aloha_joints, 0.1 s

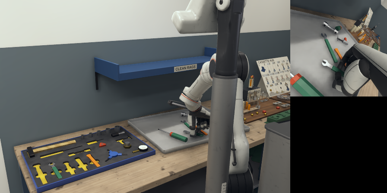R joints 16 6 118 -58 39 66, 574 -230 825, 2 -3 -100, 54 -84 3, 1, tips 24 50 154, 26 82 156, 9 61 99, -14 57 89, -30 56 80. Torso joints 343. Base. Camera -508 545 1436, 87 -39 -29, -41 -91 -1
[0.285, 0.106, 2.065, -1.007, 0.688, 1.161, 0.00, 0.024, 0.050, 0.154, 0.026, 0.082, 0.156, 0.009, 0.061, 0.099, -0.014, 0.057, 0.089, -0.030, 0.056, 0.080, 0.343, 0.000, 0.000, 0.000]

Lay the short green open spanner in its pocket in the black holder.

[0.285, 0.093, 2.057, -0.988, 0.704, 1.128, 0.00, 0.025, 0.058, 0.151, 0.027, 0.074, 0.153, 0.009, 0.061, 0.095, -0.014, 0.058, 0.085, -0.029, 0.057, 0.077, 0.343, 0.000, 0.000, 0.000]
